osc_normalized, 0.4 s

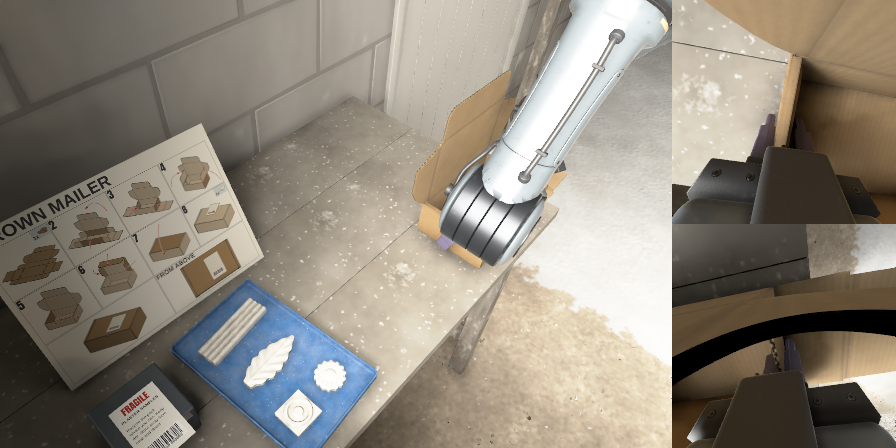R 208 -79 795, 0 1 -100, 0 -100 -1, 7. L 214 159 806, 35 4 -94, 1 -100 -4, 26. Base. Camera -90 857 1630, 45 -50 -74, -72 -69 3

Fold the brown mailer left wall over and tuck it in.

[0.000, 0.000, 0.000, 0.000, 0.000, 0.000, 1.00, 0.001, 0.021, 0.003, -0.066, 0.004, -0.011, 0.71, 0.000, 0.000, 0.000]
